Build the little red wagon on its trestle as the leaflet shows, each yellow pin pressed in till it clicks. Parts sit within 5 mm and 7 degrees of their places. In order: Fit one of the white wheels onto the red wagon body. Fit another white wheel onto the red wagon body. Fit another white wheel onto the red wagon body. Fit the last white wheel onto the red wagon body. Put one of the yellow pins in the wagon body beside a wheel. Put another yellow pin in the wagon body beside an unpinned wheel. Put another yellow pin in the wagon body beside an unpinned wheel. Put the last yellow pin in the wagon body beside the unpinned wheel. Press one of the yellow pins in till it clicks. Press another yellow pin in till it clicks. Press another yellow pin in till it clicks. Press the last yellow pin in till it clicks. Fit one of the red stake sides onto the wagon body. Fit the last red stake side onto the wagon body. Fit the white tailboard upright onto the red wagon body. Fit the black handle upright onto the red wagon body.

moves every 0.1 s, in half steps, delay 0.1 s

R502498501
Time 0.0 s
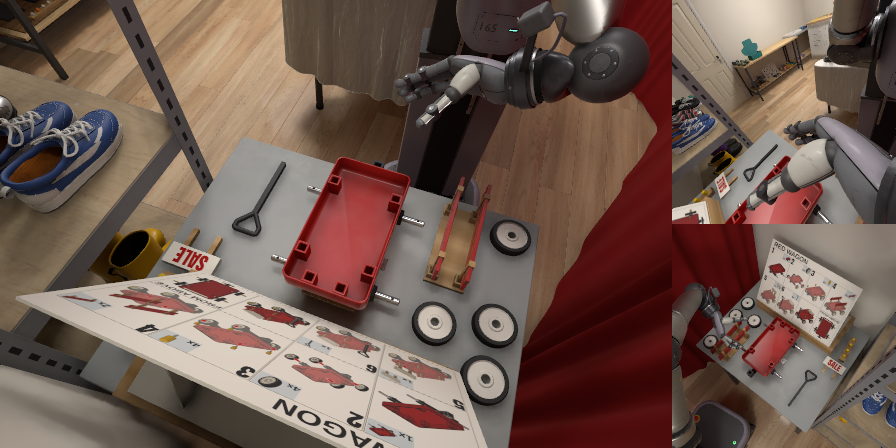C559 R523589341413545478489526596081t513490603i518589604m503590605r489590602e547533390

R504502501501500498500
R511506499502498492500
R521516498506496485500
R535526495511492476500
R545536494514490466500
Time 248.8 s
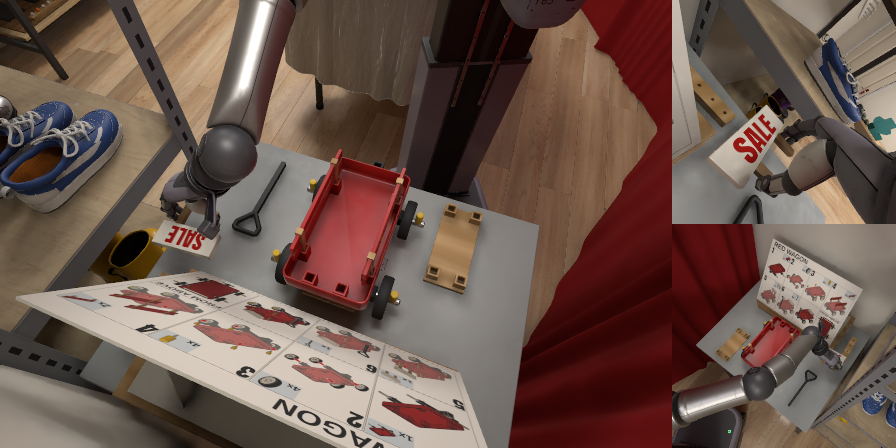C559 R442637329499600500404499527055t513506605i520573605m505573605r492536547e491561387

R595416466500454500500
R595424464500452500500
R597436465499452502500
R597452465500452500500
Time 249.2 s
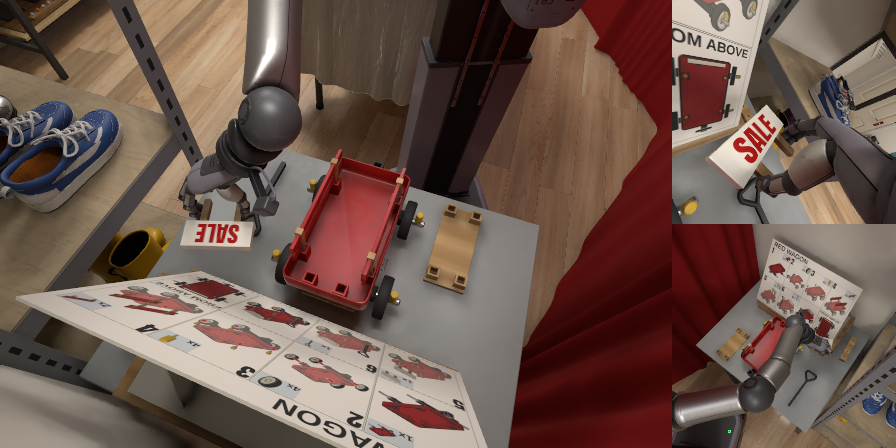C559 R457624323499600500400499501055t513506605i520573605m505573605r492536547e489554395

R597468465500452500500
R595482464500452500500
R595492464500452500500
R595496464500452500500
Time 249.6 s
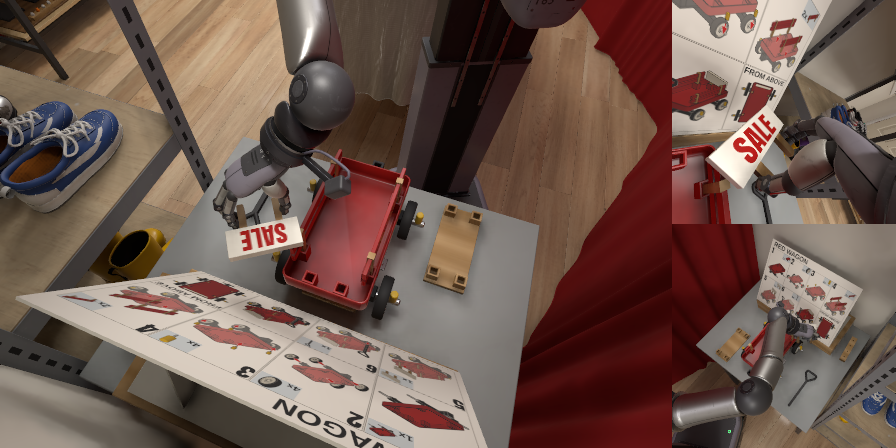C559 R471618318499600500403499476055t513506605i520573605m505573605r492536547e490551396

R597498467500452500500
R597498467500452500500
R597496465500452500500
R597498465500452500500
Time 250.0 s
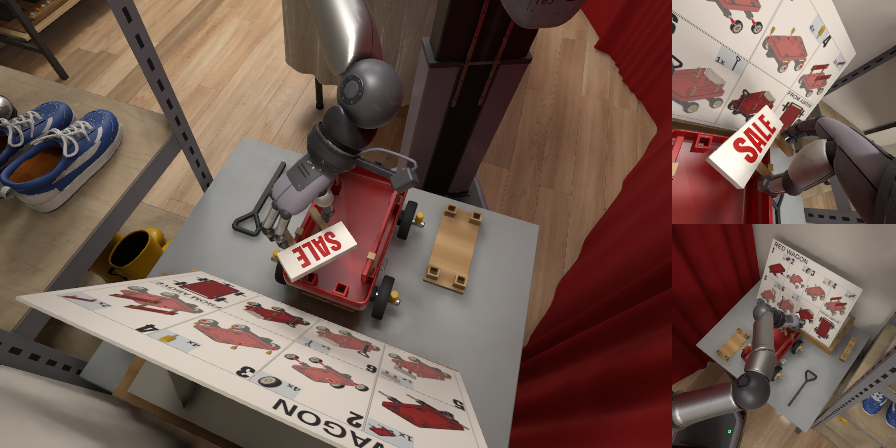C559 R489617311498600500415498447055t513506605i520573605m505573605r492536547e492548393

R597498465500452500500
R595500466500454500500
R595502466500452500500
R595510466500454500500
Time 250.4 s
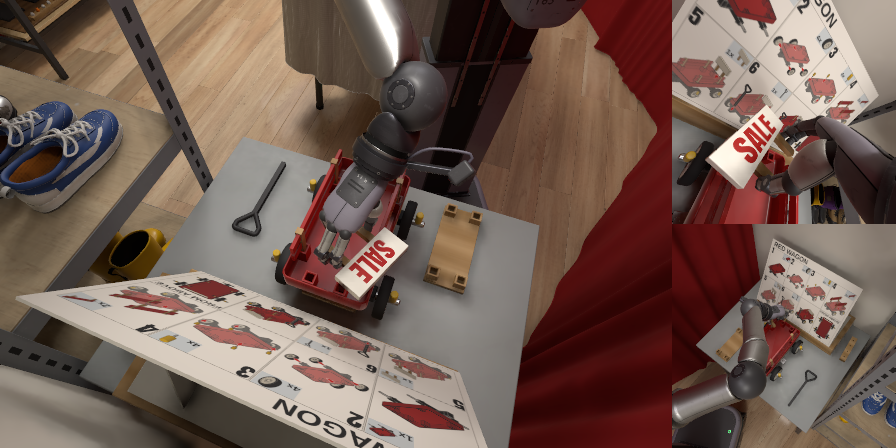C559 R505617305498600499433498426055t513506605i520573605m505573605r492536547e496545389

R592522468500454500500
R588542469500456500500
R583566469498458499500
R578588472498460499500
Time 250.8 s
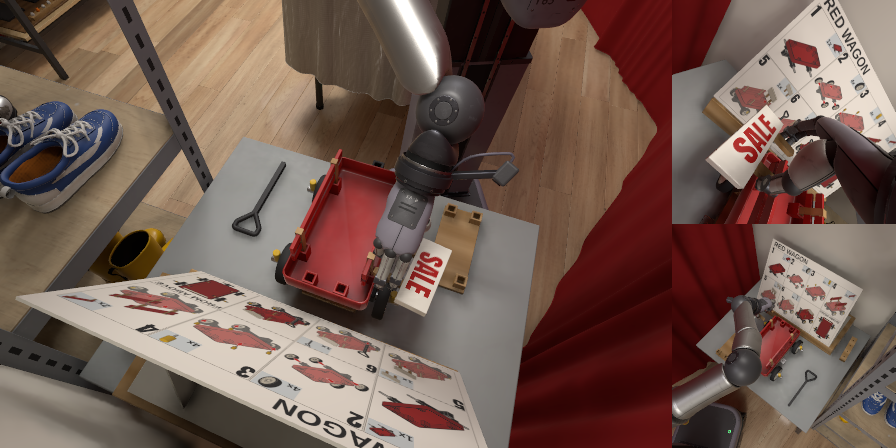C559 R521621299498600499455498411055t513506605i520573605m505573605r492536547e501544382

R576600474500462500500
R576606474500462500500
R576608474500464500500
R573608477500464500500e543570442
